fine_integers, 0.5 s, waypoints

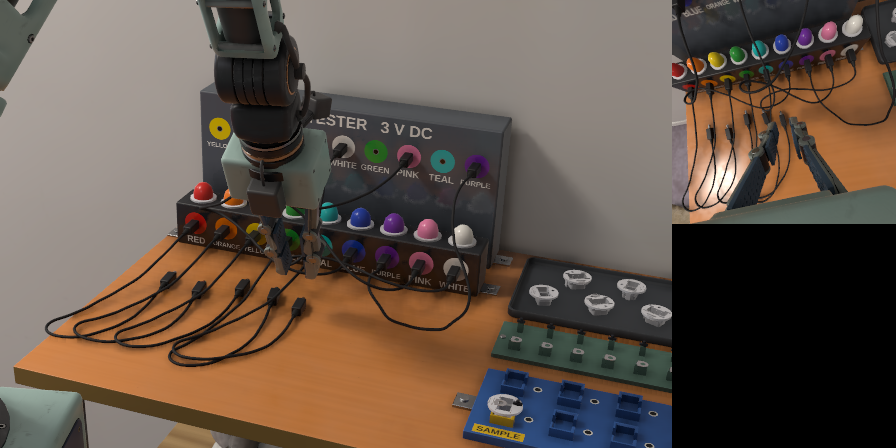R 559 -196 84, 42 -9 -90, -19 -98 0, 22. Camera -472 -319 610, 90 7 -42, 9 -100 2
55916,-19612,8437,30060,-2914,6777,2191

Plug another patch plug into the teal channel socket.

57390,-19490,2248,30259,-2086,6727,2195
